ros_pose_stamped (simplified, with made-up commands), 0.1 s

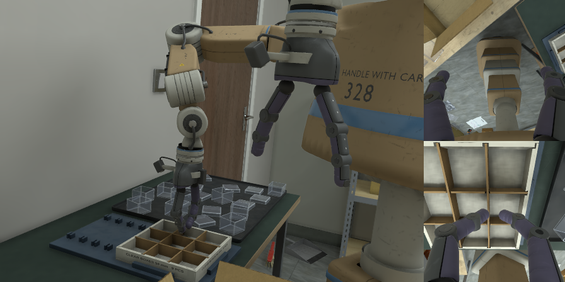R 275 -341 65, 0 1 -100, -85 -52 0, 13, tips 0 -16 146, 0 14 147. L 345 39 314, 0 0 -100, 0 -100 0, 126, tips 0 75 146, 0 -74 147. Base. Camera 704 392 422, -54 -82 -19, -84 53 8
right_pose: {position: {x: 0.2752, y: -0.3413, z: 0.0647}, orientation: {x: -0.872, y: 0.489, z: 0.004, w: 0.004}}
right_gripper: {position: 0.0132}
right_thumb: {thumb_x: 0.0000, thumb_y: -0.0155, thumb_z: 0.1457}
right_index: {index_x: 0.0000, index_y: 0.0142, index_z: 0.1466}
left_pose: {position: {x: 0.3449, y: 0.0393, z: 0.3138}, orientation: {x: -1.000, y: 0.000, z: 0.001, w: 0.001}}
left_gripper: {position: 0.1261}
left_thumb: {thumb_x: 0.0000, thumb_y: 0.0746, thumb_z: 0.1460}
left_index: {index_x: 0.0000, index_y: -0.0740, index_z: 0.1466}
base: {forward: 0.0000, left: 0.0000, turn_left: 0.000}

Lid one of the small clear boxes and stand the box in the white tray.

right_pose: {position: {x: 0.2449, y: -0.3715, z: 0.0703}, orientation: {x: -0.838, y: 0.546, z: 0.003, w: 0.003}}
right_gripper: {position: 0.0434}
right_thumb: {thumb_x: 0.0000, thumb_y: -0.0346, thumb_z: 0.1457}
right_index: {index_x: 0.0000, index_y: 0.0342, index_z: 0.1465}
left_pose: {position: {x: 0.3448, y: 0.0392, z: 0.3139}, orientation: {x: -1.000, y: 0.000, z: 0.000, w: 0.001}}
base: {forward: 0.0001, left: 0.0001, turn_left: 0.001}
